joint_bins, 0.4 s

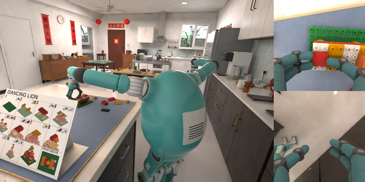R joints 78 105 -76 70 -72 88 -104, 362 -661 120, -1 -1 -100, -4 -100 1, 45, tips 0 -32 146, 12 30 146, -12 31 147. L joints 89 73 -83 57 -77 85 -57, 544 492 63, 0 -1 -100, 52 -86 0, 25, tips 0 23 129, 12 -20 130, -12 -20 130. Torso joints 478. Base. Camera -629 620 502, 82 -49 -31, -50 -86 4

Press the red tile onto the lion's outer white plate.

128 128 128 128 128 128 128 91 128 128 128 128 128 128 128 128 128 128 128 128 128 128 128 128 57 128 145 137 128 113 134 128 113 134 128 128 128 128
